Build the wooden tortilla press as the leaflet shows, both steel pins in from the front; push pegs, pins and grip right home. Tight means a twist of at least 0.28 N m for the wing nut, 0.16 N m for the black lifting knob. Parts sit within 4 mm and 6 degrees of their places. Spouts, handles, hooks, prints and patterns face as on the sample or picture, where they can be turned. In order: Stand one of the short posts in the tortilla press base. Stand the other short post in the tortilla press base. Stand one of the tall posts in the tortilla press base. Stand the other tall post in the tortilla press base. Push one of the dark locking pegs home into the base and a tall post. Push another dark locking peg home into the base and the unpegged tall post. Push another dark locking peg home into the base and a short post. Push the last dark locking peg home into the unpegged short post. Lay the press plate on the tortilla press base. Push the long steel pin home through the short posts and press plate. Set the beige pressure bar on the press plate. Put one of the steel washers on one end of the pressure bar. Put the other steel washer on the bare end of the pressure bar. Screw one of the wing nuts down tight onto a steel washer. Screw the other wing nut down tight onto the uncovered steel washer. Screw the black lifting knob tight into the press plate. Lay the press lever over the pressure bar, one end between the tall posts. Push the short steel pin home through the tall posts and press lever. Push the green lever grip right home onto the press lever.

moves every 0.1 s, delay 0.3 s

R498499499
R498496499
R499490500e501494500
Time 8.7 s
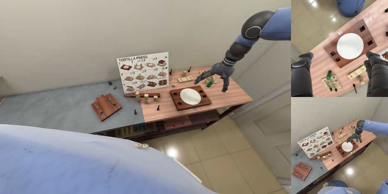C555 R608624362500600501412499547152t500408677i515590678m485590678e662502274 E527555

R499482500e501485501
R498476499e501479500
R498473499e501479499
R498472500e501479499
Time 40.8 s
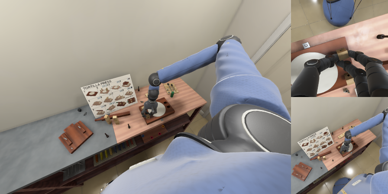C549 R503686361489599493401489494005t500488675i515532678m485500673e608554384 E470549

Rt500522488i500476493m500491495
Rt500510496i500490498m500497499
Rt500499500i500501500m500501500
Rt500498500i500502500m500502500
Rt500498500i500503500m500504500
Rt500497500i500503500m500505501
Rt500485500i500509500m500521503
Rt500476500i500515500m500535504
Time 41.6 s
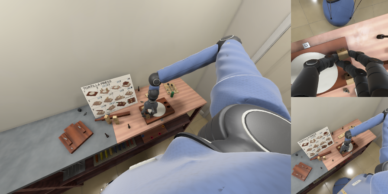C549 R503685361489599493401489494009t500486676i515534678m485500673e608554384 E470549

Rt500482500i500510500m500533503
Ri500503500m500517502
Ri500497500
R499493499i500494500m500499501
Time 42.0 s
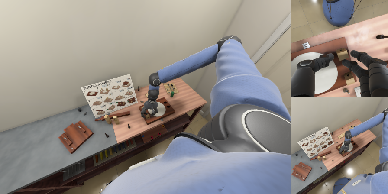C549 R503685361489599493401489494045t500468676i515545679m485525677e608554384 E470549

R498485499i500493499
R499482499i500493499
R499485499i500494500
R499490498
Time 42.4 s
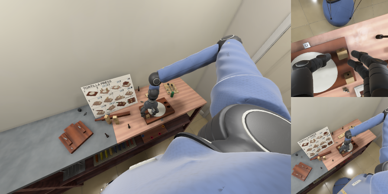C549 R503683361489599493401488494054t500463676i515543678m485536678e608553384 E470549

hold
hold
R493499497501500498500i500499500
R485499495503500496500
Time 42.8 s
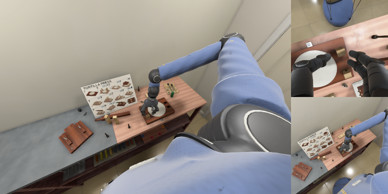C549 R503678361489599493401488494050t500463676i515537678m485535678e610551383 E470549

R479500494504500494500e455496520
R478500493504500494500e452494520
R481499493504500495500e459497516
R487499495503500496500
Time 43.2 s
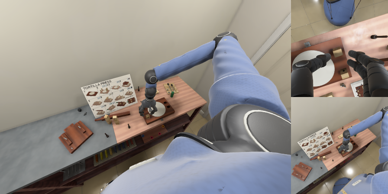C549 R498679360493600495400493494050t500463676i515536678m485535678e602550387 E470549

R494499497502500498500
hold
hold
hold
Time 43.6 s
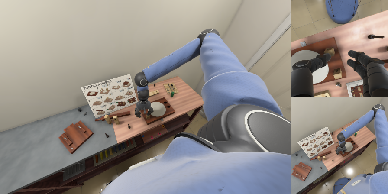C549 R492679358500600500400500494050t500463676i515535678m485535678e584549394 E470549

hold
R499500498
R499503498
R500504498
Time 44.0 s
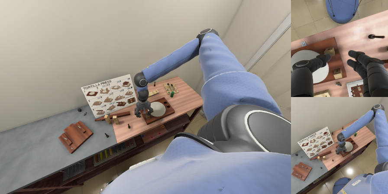C549 R492679358500600501400500494050t500463676i515535678m485535678e582549395 E470549

R500504498t500500501
R500506498499500500500
R500507498
R500509498
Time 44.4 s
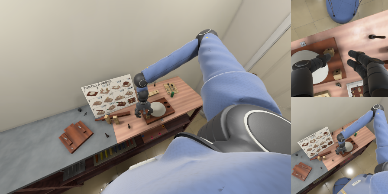C549 R492680358500600501400500494049t500464676i515535678m485535678e581549395 E470549

R500510498
R500510498
R501510498t500500502
R500511498
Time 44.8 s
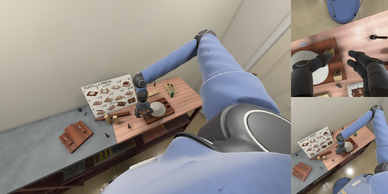C549 R492682358502600500400502494050t500463676i515535678m485535678e580550396 E470549

R500513497t500500502
hold
R499499500500500500500
hold
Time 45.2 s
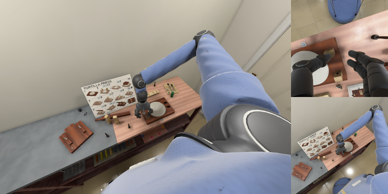C549 R492682359504600500400504494049t500463676i515535678m485535678e578551397 E470549

hold
Rt500499500
hold
hold
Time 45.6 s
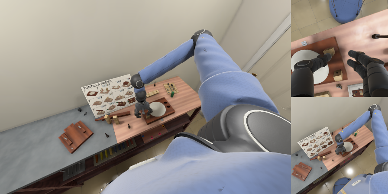C549 R492682358506600500400506494048t500464677i515535678m485535678e576550396 E470549

R500495497500500503500t500498500
R499490496500500504500t500497500
R499489497499500504500t500499500
R500490498499500503500
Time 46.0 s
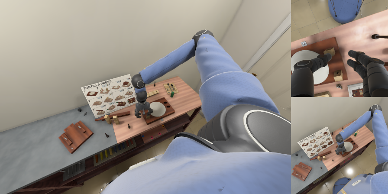C549 R492682358504600500400504494049t500464677i515535678m485535678e577550396 E470549

R499493498
Rt500501500
hold
hold
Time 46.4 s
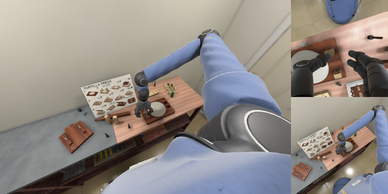C549 R492678358499600500400499494050t500462677i515535678m485535678e584549394 E470549

R491493498500497500500t500505500i500496500m500496500
R481486497501493500500t500505499i500497499m500497499e482491505
R471480496501489500500t500514496i500489497m500489497e470484507
R462476495500487500500t500504499i500497500m500497500
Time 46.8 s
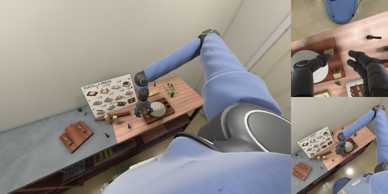C549 R491677357499600499400499493049t500463677i515535678m485535678e584549394 E470549

R458477495500485499500t500510498i500492499m500492499
R455478495500484499500t500494502i500503502m500503502
R453484495500483500500t500494502i500503501e455488504
R452488495500482500500e453491502
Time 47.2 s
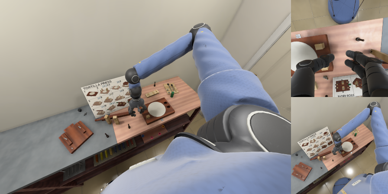C549 R477669356499600500403499476032t500473675i515528677m485528677e570543397 E470549

R451492494500482500500m500502500e453494501
R450496494501482500500e451497499
R451499495501482500500e455499498
R450499494500482501500e455500495
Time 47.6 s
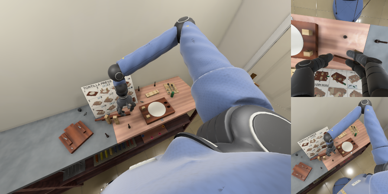C549 R456662355500600500413500451039t500469677i515530678m485530678e548537400 E470549

R450498494500482501500
R451499495501483500500
R457500495501485500500
R463501495500486501500e469501492
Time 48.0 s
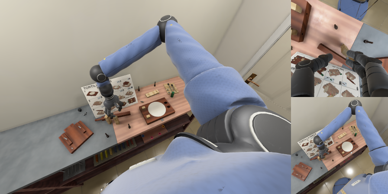C549 R434662353500600500430500428039t500468677i515530678m485530678e526536398 E470549

R473503496500490501500e478501494
R483504497500494501500
R492503498
hold
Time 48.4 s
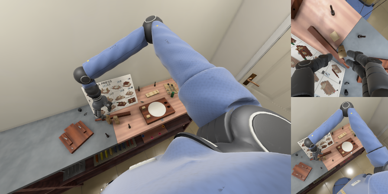C549 R417663352500600500448500414039t500468677i515530678m485530678e508535395 E470549

R500499499501500500500
hold
R500500498
R500505498
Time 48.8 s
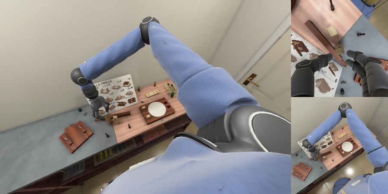C549 R413664352500600500452500413039t500468677i515530678m485530678e503536393 E470549

R501511498500499500500
R501514498
R501515498
R500514497
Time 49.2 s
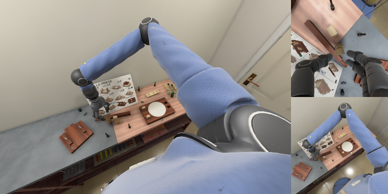C549 R414666352500600500452500412039t500468677i515530678m485530678e503537394 E470549

R500511497
R499505498
hold
R500499499
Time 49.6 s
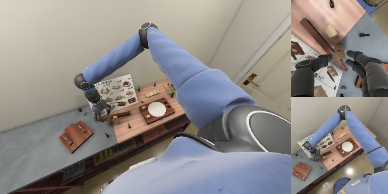C549 R414672351500600500452500412039t500468677i515530678m485530678e502542393 E470549

Rt500505500i500496500m500496500
Rt500512500i500488500m500488500
Rt500513500i500488500m500488500
Rt500504500i500497500m500497500
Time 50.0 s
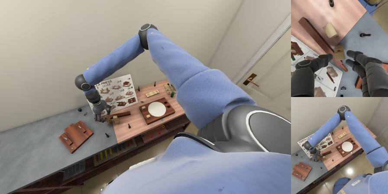C549 R414674351500600500452500412039t500468677i515530678m485530678e502543394 E470549

Rt500508497i500494498m500496498
Rt500518491i500485493m500488494
Rt500528486i500476490m500480491
Ri500475489
